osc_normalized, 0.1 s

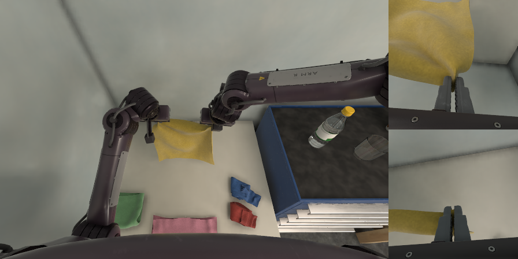R 556 -67 1086, 45 11 -89, -1 -99 -12, 3. L 557 136 1103, 44 0 -90, 1 100 0, 6. Base. Head 0 54. Camera 130 0 1642, 58 0 -82, 0 -100 0

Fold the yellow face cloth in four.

[0.000, 0.000, 0.000, 0.000, 0.000, 0.000, 1.00, 0.000, 0.000, 0.000, 0.000, 0.000, 0.000, 0.87, 0.000, 0.000, 0.000, 0.000, 0.000]
